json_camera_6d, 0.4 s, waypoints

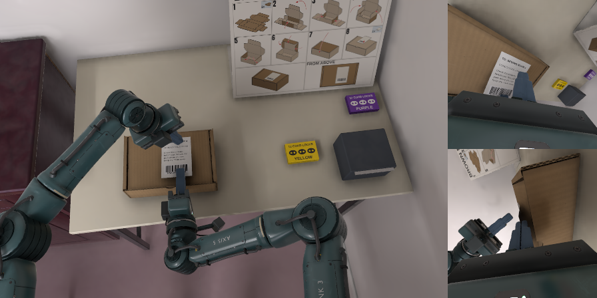R -107 63 886, -9 -82 57, 2 57 82, 0. L -116 -25 894, 37 27 89, 84 -50 -20, 0. Base. Camera 1709, -1 -38 -92
{"right": {"position": [-0.107, 0.063, 0.886], "rotation": [0.996, -0.081, 0.033, 0.019, 0.567, 0.824], "gripper": 0.000}, "left": {"position": [-0.116, -0.025, 0.894], "rotation": [-0.391, -0.822, 0.413, 0.841, -0.502, -0.203], "gripper": 0.000}, "base": [0.000, 0.000, 0.000]}

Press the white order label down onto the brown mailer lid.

{"right": {"position": [-0.107, 0.063, 0.885], "rotation": [0.996, -0.082, 0.033, 0.020, 0.568, 0.823], "gripper": 0.000}, "left": {"position": [-0.117, -0.020, 0.905], "rotation": [-0.391, -0.823, 0.412, 0.841, -0.502, -0.204], "gripper": 0.000}, "base": [0.000, 0.000, 0.000]}
